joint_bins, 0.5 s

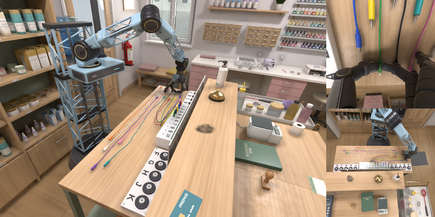R joints -18 61 41 97 -49 46 -110, 516 500 8, -7 -2 -100, -97 -23 7, 4, tips 0 -16 158, 30 100 174, 0 12 160, -30 102 173. Torso joints 591. Camera 1168 -727 682, -46 72 -52, 83 56 4

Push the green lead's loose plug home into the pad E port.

134 108 133 136 135 147 120 0 128 129 127 128 128 128 128 128 128 128 126 128 128
